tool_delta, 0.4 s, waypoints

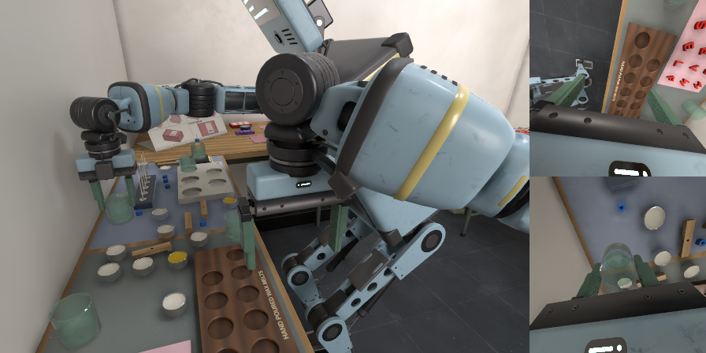R -352 324 609, 0 100 0, 96 0 28, 55. L 35 245 321, 0 100 0, -96 0 -27, 110. Base. Camera 408, -1 40 92, 100 2 0

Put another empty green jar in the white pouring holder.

R554538448500500500488 L500500500 B500500500
